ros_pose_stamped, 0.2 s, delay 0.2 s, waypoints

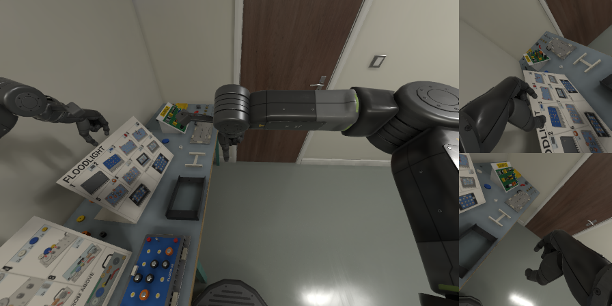R 448 44 321, 0 0 -100, 100 6 0, 27, tips 15 17 124, 15 76 126, 7 43 74, -10 41 66, -21 39 60. L 483 496 327, 5 9 -99, -100 2 -5, 27, tips 15 -18 125, 15 -76 126, 6 -44 74, -10 -40 66, -21 -39 59. Base. Head 4 42. Camera 77 9 651, 74 5 -67, 7 -100 0
right_pose: {position: {x: 0.4477, y: 0.0442, z: 0.3211}, orientation: {x: -0.687, y: -0.726, z: 0.001, w: 0.001}}
right_gripper: {position: 0.0275}
right_thumb: {thumb_x: 0.0150, thumb_y: 0.0173, thumb_z: 0.1243}
right_index: {index_x: 0.0146, index_y: 0.0760, index_z: 0.1259}
right_middle: {middle_x: 0.0066, middle_y: 0.0434, middle_z: 0.0738}
right_ring: {ring_x: -0.0097, ring_y: 0.0408, ring_z: 0.0662}
right_little: {little_x: -0.0210, little_y: 0.0393, little_z: 0.0596}
left_pose: {position: {x: 0.4834, y: 0.4963, z: 0.3268}, orientation: {x: -0.698, y: 0.714, z: 0.014, w: 0.050}}
left_gripper: {position: 0.0269}
left_thumb: {thumb_x: 0.0154, thumb_y: -0.0178, thumb_z: 0.1245}
left_index: {index_x: 0.0155, index_y: -0.0757, index_z: 0.1257}
left_middle: {middle_x: 0.0064, middle_y: -0.0436, middle_z: 0.0744}
left_ring: {ring_x: -0.0100, ring_y: -0.0401, ring_z: 0.0658}
left_little: {little_x: -0.0211, little_y: -0.0388, little_z: 0.0594}
base: {forward: 0.0000, left: 0.0000, turn_left: 0.000}
head: {pan: 0.071, tilt: 0.732}

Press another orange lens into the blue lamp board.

right_pose: {position: {x: 0.4478, y: 0.0444, z: 0.3215}, orientation: {x: -0.687, y: -0.727, z: 0.000, w: 0.004}}
right_gripper: {position: 0.0280}
right_middle: {middle_x: 0.0065, middle_y: 0.0436, middle_z: 0.0736}
right_ring: {ring_x: -0.0098, ring_y: 0.0408, ring_z: 0.0657}
right_little: {little_x: -0.0207, little_y: 0.0393, little_z: 0.0595}
left_pose: {position: {x: 0.4445, y: 0.5842, z: 0.3149}, orientation: {x: -0.672, y: 0.737, z: 0.022, w: 0.074}}
left_gripper: {position: 0.0271}
left_thumb: {thumb_x: 0.0154, thumb_y: -0.0180, thumb_z: 0.1245}
left_index: {index_x: 0.0155, index_y: -0.0765, index_z: 0.1257}
left_middle: {middle_x: 0.0057, middle_y: -0.0436, middle_z: 0.0743}
left_ring: {ring_x: -0.0101, ring_y: -0.0400, ring_z: 0.0658}
left_little: {little_x: -0.0207, little_y: -0.0389, little_z: 0.0594}
base: {forward: -0.0004, left: -0.0005, turn_left: 0.000}
